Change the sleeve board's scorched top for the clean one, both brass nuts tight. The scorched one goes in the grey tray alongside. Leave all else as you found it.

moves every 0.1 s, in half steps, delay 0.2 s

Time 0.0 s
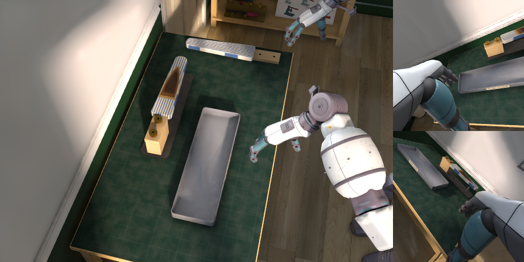C555 R605818591499600500401499484119t521486652i530630654m506630655e715688602 L556800446499600501599500516119t522514652i530370654m506370654e625773344

hold
B503498501
B512493504
B524486507
B535479511
B543474514
B550470516
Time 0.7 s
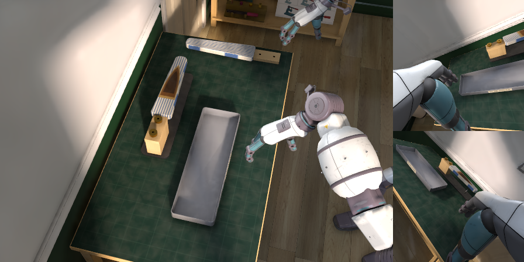C555 R598817592498600501402498482119t521486652i530630654m506630655e709688603 L551799445499600501598501518119t522514652i530370654m506370654e621773345

B553469516
B553469516
B550470516
B545473514
B538478512
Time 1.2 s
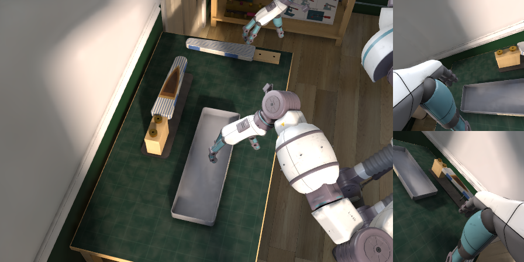C555 R559818595499600500403499477119t521486652i530630654m506630655e672688613 L521800446499600501597500523119t522514652i530370654m506370654e599773350

B528483509
B516490506
B506497502
hold
hold
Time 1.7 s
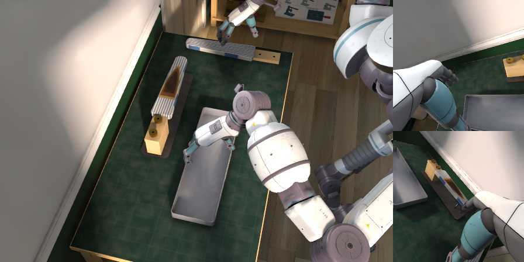C555 R537819596500600500404500473119t521486652i530630654m506630655e646688618 L504800446500600501596500527119t522514652i530370654m506370654e584773353

hold
hold
hold
hold
hold
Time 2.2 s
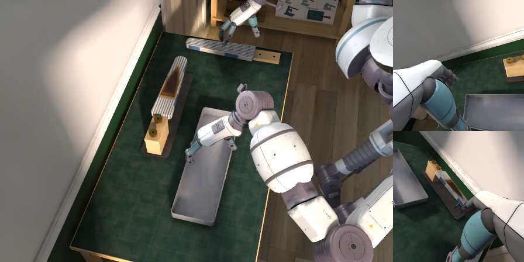C555 R538818596499600500404499473119t521486652i530630654m506630655e647688618 L505800445499600501596500527119t522514652i530370654m506370654e585773352

R486502489495504498500t500501500i500499500m500499500 L490506511500506500500t500499500i500501500m500501500
R466506479489506496500t500504501i500496501m500496500e454502502 L473518526500512500500t500496501i500504501m500504500
R440514467487510495500t500507501i500493501m500493500e424494490 L450532544499518498500t500493501i500507501m500508500
R423516455485516496500t500508501i500493501m500495500e398488476 L433542559499524498500t500491501i500509501m500510500
R411518443486518498500t500506500i500495500m500495500e382488465 L422548568500528500500t500490500i500509500m500510500
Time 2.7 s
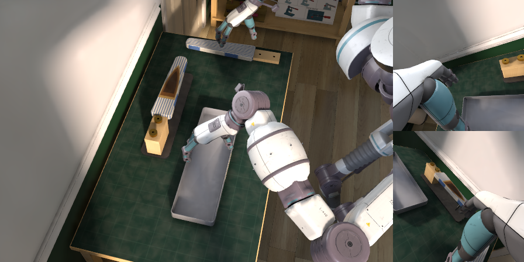C555 R534819592501600495403500476117t521489653i530626654m506628654e642688618 L502802449500600501598500521117t522511653i530373654m506373654e583774354

R402518438487520500500t500503500i500497500m500495500e377494461 L418550574501532502500t500490500i500509500m500510500
R400520434487520500500t500509501i500495500 L417552577501534502500t499490500i500510500m500510500
R400520434485520501500t500501500i500500499m500499500 L415552578503534501500t500490500i500510500m500511500
R400520434486522502500t500499500i500501500m500499500e400522470 L413552579504534503500t500489500i500510500m500511500e460528570
R398518435486522502500i500502500e407528471 L416552580502534504500t500489500i500510500m500511500e463524575
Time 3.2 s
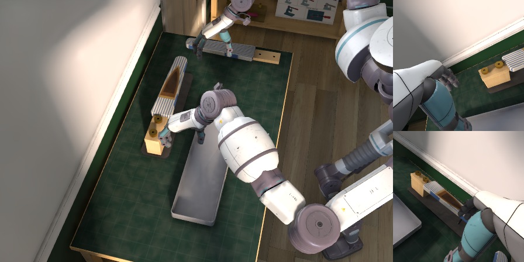C555 R509824575502598482400501494098t522500654i530617655m506620654e610686608 L480815469502600499600498492085t521495653i530390655m506389654e571780370

R395518433486522502500t500498500e408536475 L419550576502534504500t500490500i500511500m500511500e463526582
R397520432486522504500 L422548573502532504500t500490500i500510500m500506500e467526584
R403518435491522504500e418536468 L433542560502526504500t500493500i500505500m500505500
R409516439497520504500e425530458 L451536546502520504500t500498500i500503500m500504500
R426514447499516503500e439528465 L472530524502512504500t500502500m499500500
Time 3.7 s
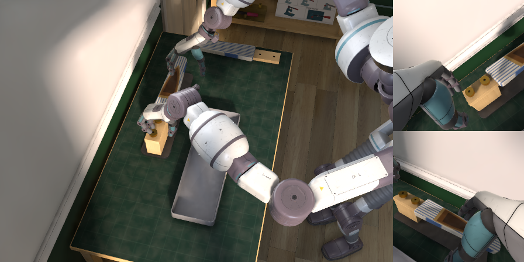C555 R481829557497595470401501514102t521497653i530619655m506619654e583693599 L458828489501600499593499463053t521479653i530406655m506404654e560786392

R444512458500512504500e454528482 L487524510t500494499i500506499m500502499
R469514477e472530507 Lt500499500i500501500m500501500
R487516491501502502500e487530524 L501504502t500497500i500502500
R497512499e496522524 L503502501500500500500t500501500i500498500
Re500510513
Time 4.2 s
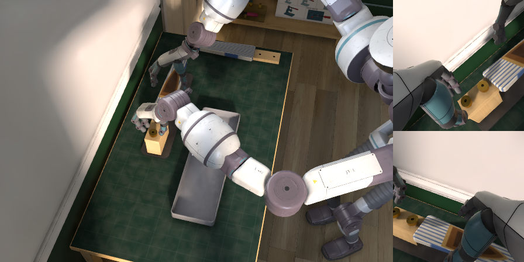C555 R466834546493595470403500524102t521497653i530619655m506619654e568700589 L453835494500600500590500456046t521475653i530410655m506408654e557790402

Lt500501500
R500500500 L499500498
R498504501t500501500i500499500m500498500 L498502501t500499500i500502500m500502500
R493528499t500504500i500495500m500495500e489536528 L500512513t500499500i501500500m500501500
R489554496m500495500e481568553 L500526522t500492499i500505499m500502499
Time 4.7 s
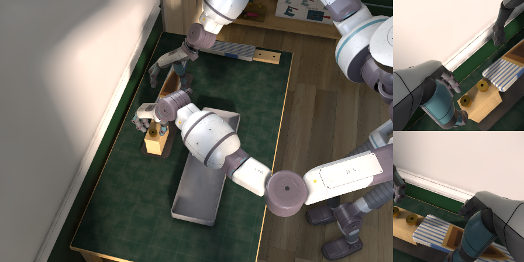C555 R465835546493595470403500524102t521497653i530619655m506619654e567702592 L453835494500600500590500456047t521476653i530409654m506408654e558790401

R490556498t500504500i500495500m500495500e483574557 L497532517t500499500i500501500m500501500
R494540501t500504500i500495500m500495500e491554542 L499528512t500499500
R501522497t500504500i500495500m500495500e496530524 L515516533t501489498i500507499m500504499
R503510496t500504500i500495500m500495500e497516512 L532506549t500501500i500501500m500501500
R502502499t500504500i500495500m500495500e499508507 L525498501t500497500i500503500m500502500
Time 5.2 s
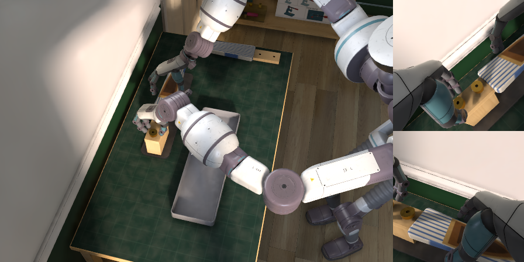C555 R463847546493595471403500525086t522504654i530610655m506610654e563717602 L454842500500600500590500456037t522470652i530413654m506411654e557794405

R501504502t500504500i500495500m500495500e500504504 L503502437t499506501i500497501m500500501
Rt500504500i500495500m500495500e501502502 L466504414
Rt500504500i500495500m500495500 L440508429
Rt500504500i501500500m500495500 L454510495
Rt500504500i500501500m500501500 L487506566
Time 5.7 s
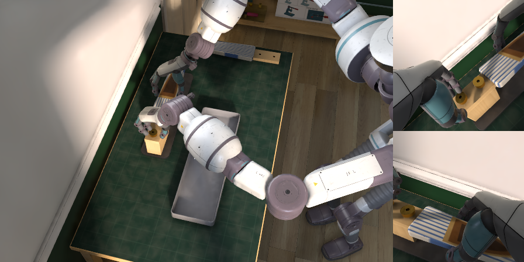C555 R464847546492595470403500525074t522509653i530604655m506603654e563718603 L452840492499600500589501455040t521472653i530411655m506411655e558794400

Rt501511500i500493500m500497500 L533500588e489494538
Rt502524498i499484499m500493499 L561498564t501499500e499496498
Rt502533495i500478497m500488497 L544498495t502497500e512500459
L509502429e516504441
Rt502534494i500476496m500486497 L467500412e512502461
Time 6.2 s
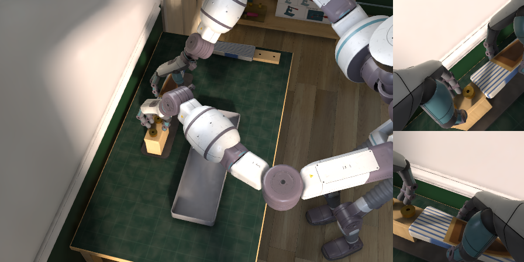C555 R464847546493595470403500524069t522512653i530602655m506602655e563718603 L456842504500600500590500456041t521473653i530411655m506412655e556794407

Rm500487498 L441504431e500498500
Ri499477497 L454504497m500503499e488494539
L489502565e484496559
L532498587e490498536
L559498563t502497500e500502500
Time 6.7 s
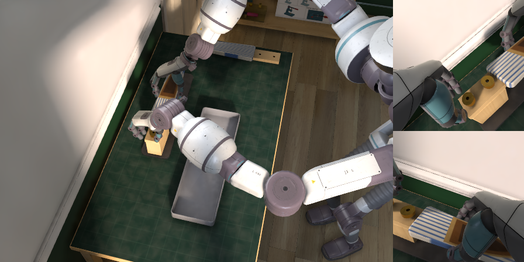C555 R464847545493595470403500524068t521512653i530601655m506601654e563718603 L448842494501600501590500456040t522472653i530412655m506412654e557793403

L544500495e511504462
L509500429e517504439
L467502412e511502462
L441504431e500498500
L454504497e488496539
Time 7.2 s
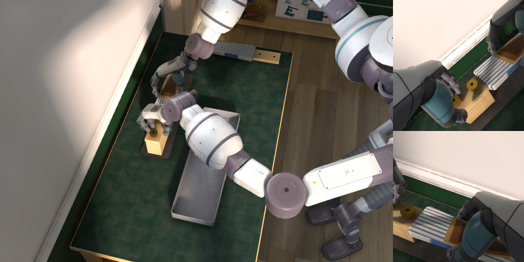C555 R464847546493595470403500524068t521513653i530601655m506601654e563718603 L455841496499600500589501455043t521472653i530410655m506407655e558794401

L489500565e484496559
R501500502 L532498587e490498536
L556498566e499500503
L529500504
L486498451500504500500
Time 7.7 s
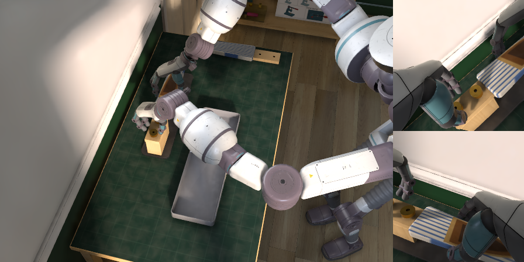C555 R464847546493595470403500524068t521513653i530601655m506601654e563718603 L453842503500600500590500456041t520474653i530412655m506412654e556793408

L478500453502522499500
L491502482502544499500
L497500499500554500500
L499500503500552500500
L501498502502532499500
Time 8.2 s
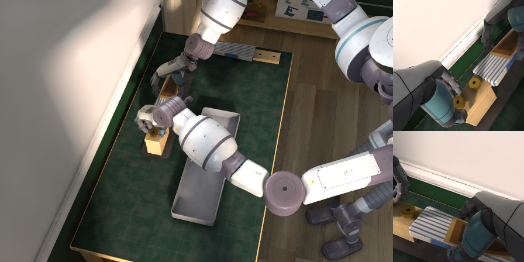C555 R464847546493595470403500524068t521512653i530601655m506601654e563718603 L453842497500600500578500437040t521472653i530412655m506412654e557795404

L499500498
hold
hold
L507500492e502494486
L512500483498498501500
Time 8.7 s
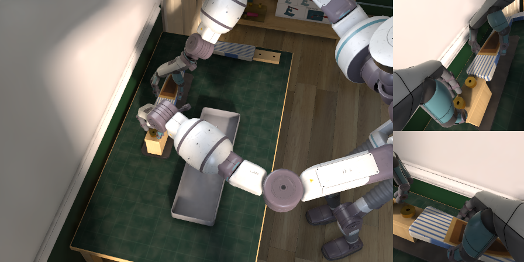C555 R464847546493595470403500524068t521512653i530601655m506601654e563718603 L452842497500600501564500423040t521472653i530412655m506412654e557797407

L497500470
L480500463
L481500456
L497502453i499507499
L522502458i499510498
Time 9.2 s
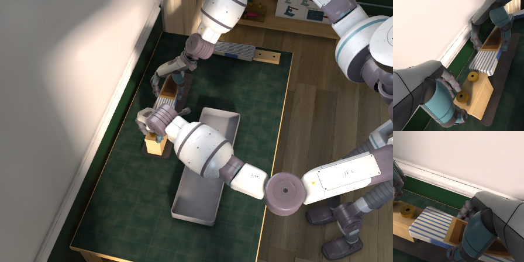C555 R464847546493595470403500524068t521512653i530601655m506601654e563718603 L451841491499600500565500424043t521472653i530406656m506412654e558796404

L540504472i500512498
L548502499i501511498e514504460
Rt505535495 L548500522e509500476
L542500533i502500500e505500487
L536502534i501496501
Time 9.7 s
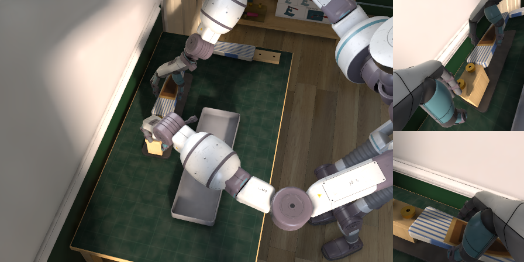C555 R464847545493595470403500524068t521512653i529601655m506600654e563718603 L458841485499600500565501424037t521472653i529417653m506412654e561798393

L523504540m500497501
L506504546i500496501m500495502
L486506544m500493503
L466506532m500491503
L454506506m500489504
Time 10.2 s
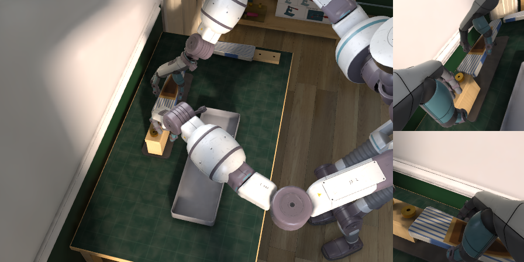C555 R464847545493595470403500524068t521512653i530601655m506600654e563718603 L465841495499600500565501424036t521472653i530412654m506418652e561798393

L450506484m499489503
R497500499500500500500 L452506470
R500500500 L458502462m499500500e496490511
L470500459m500503499
L484500452i499504500m500505499
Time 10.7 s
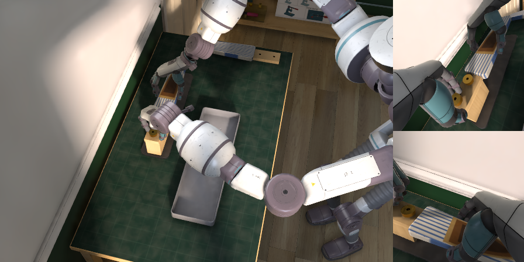C555 R464847546492595470403500524068t522512653i530601655m506600654e563718603 L454842494500600500565500424044t521472653i531410655m506405656e558797403

L506502453i499509499m500505499
Rt502535495 L528502460i499512499
L544502481i500515498m500502499
L551502505i501513498
L548502526i502506499e508500479
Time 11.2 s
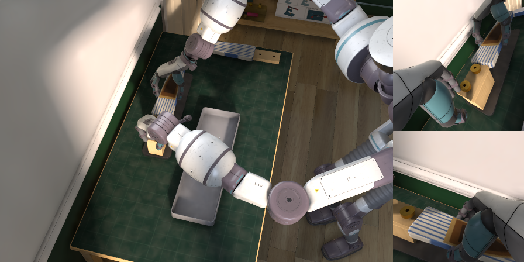C555 R464847545493595470403500524068t521512653i530600655m506600654e563718604 L454841484499600500566501425041t521472653i528410655m506411655e560797397

L539502535i502500500
L530500539i501496501
L522504547i500494501m501495502
R498500501 L501506548m501491503
L479508543i500497500m501489504
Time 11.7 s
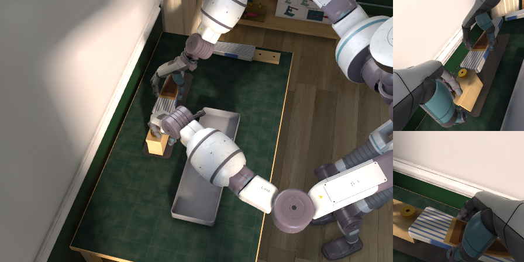C555 R464847545493595470403500524068t521512653i530601655m506600655e563718603 L464841490499600500566501425033t521472653i530416654m505420652e562798391

L460508523m500486505
L451508499m499485505
L450506479
L456502468e494490516
L467500463m500504499
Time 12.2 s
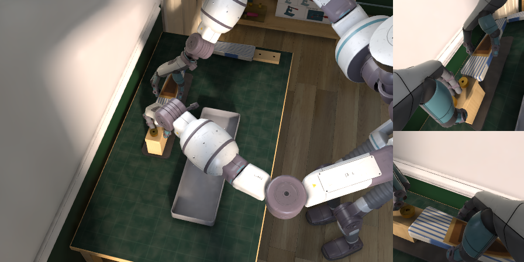C555 R464847546493595470403500524068t521511653i530600655m506600655e563718604 L457842497500600500565500424042t521472653i530412654m506406656e559797401

L474498459m500506498
L494500454i499506500m500506498
L513500454i499508500
L534502468i499510499
L549502490i500509499
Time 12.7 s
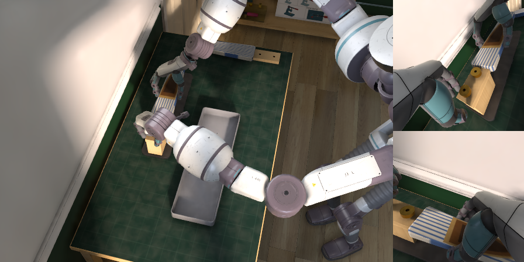C555 R464847546493595470403500524068t521511653i530600655m506600655e563718603 L451841487500600500565500424044t521472653i529405655m506411654e558796402

L549500514i501503499e511502468
L542500529i501500500e504500485
L535500536i501498500e500498496
L530504541i500497500
L513504547i500497501m500493503
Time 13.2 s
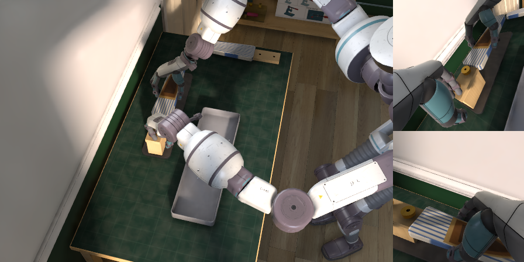C555 R464847546493595470403500524068t521512653i530601655m506600655e563718603 L462841487499600500565501424035t521472653i530416654m505417653e562798391

L494506547i500497501m500491503
L472508535m500489503
L455508517m500488504
L449508491m499491503
L456504477
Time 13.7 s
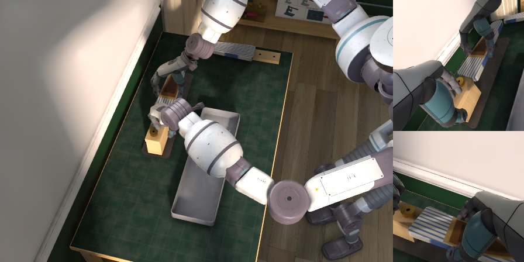C555 R464847546493595470403500524068t521511653i529601655m506600655e563718603 L462841498499600500565501424039t521472653i530412655m507412654e560797398

L471500485m499500500
L484498503m500504499
L494500510m500505498
L498500505m500505499
hold
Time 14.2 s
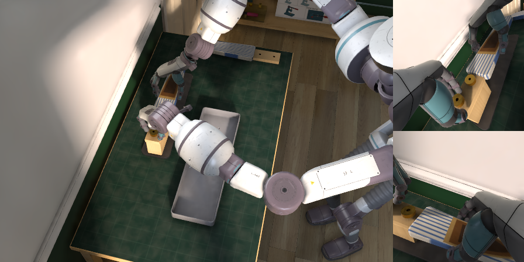C555 R464847546493595470403500524068t521512653i530601655m506600655e563718603 L453842496500600500565500424042t521472653i530412655m506408656e557797405

hold
Lt500499500i500503500m500502500
L502502499500498500500t500496500i500507500m500505500
L503502501m500506500
Lt500496500i500507500m500506500
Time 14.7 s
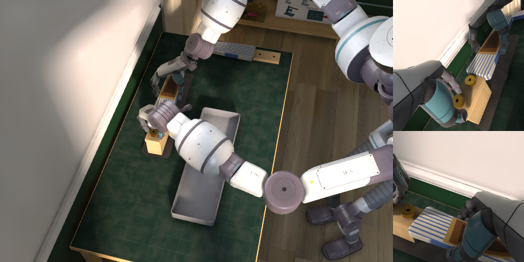C555 R464847546493595470403500524068t521512653i530601655m506600655e563718603 L453842496500600500565500424038t521471653i530413655m505413655e557797405

Lt500496500i500502499m500501499
Lt500496500
Lt500496500
Lt500496500
Lt500496500i500499500
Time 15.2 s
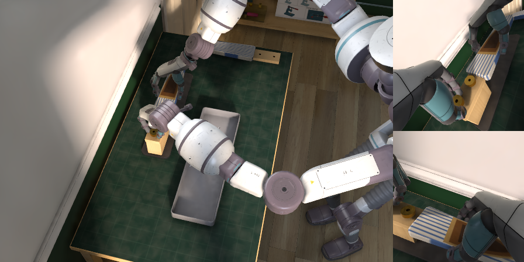C555 R464847546493595470403500524068t521512653i530601655m506600655e563718603 L454842496500600500566500424027t522465653i530418654m505417654e557797405

Lt500497499i500502500
L500500500500498500500t501488497i500509498m501504499
L500498500500490500500t502479493i499515496m501508498e499488494
L500494500500484500500t502477492i499516495m501509497
L498490501500484500500t502477492i499516495m500510497
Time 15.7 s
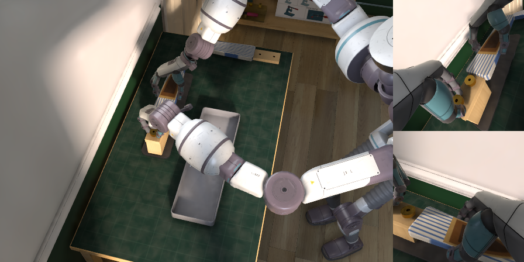C555 R464847546493595470403500524068t521511653i530601655m506600655e563718603 L454842496500600500567500426023t522461653i530419654m506417654e557797405

L500488500500486500500t501481494i500514496m500509497
L500486500500488500500t500486496i500510497m500508498
hold
hold
hold
